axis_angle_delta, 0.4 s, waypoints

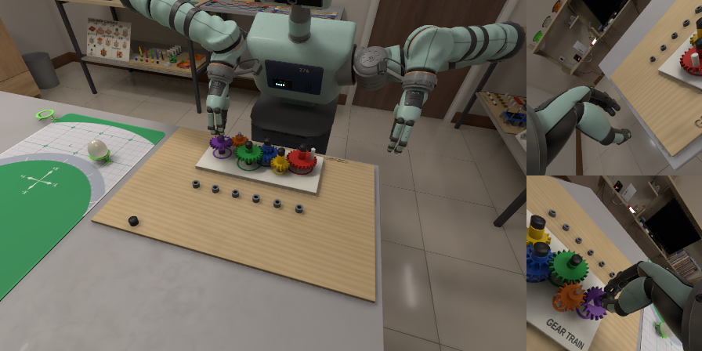R 537 -110 98, 0 0 -100, 100 -1 0, 11, tips 13 26 104, 21 48 106, 6 50 106. L 497 296 126, 1 0 -100, -100 1 -1, 35, tips 13 -15 104, 20 -63 106, 5 -63 106. Base. Camera 1075 151 482, -71 -19 -67, -29 96 3

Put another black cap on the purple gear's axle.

right position: 0.0 0.0 -1.0; rotation: -0.15 -0.76 0.64 0.5; gripper: 0.0; thumb: 0.1 0.6 -0.1; index: -0.1 -0.3 -0.1; middle: 0.0 -0.3 -0.1
left position: 0.0 0.0 0.0; rotation: -0.41 0.55 0.73 0.8; gripper: 3.5; thumb: 0.0 0.1 0.0; index: 0.0 0.0 0.0
base: -0.1 0.0 0.0
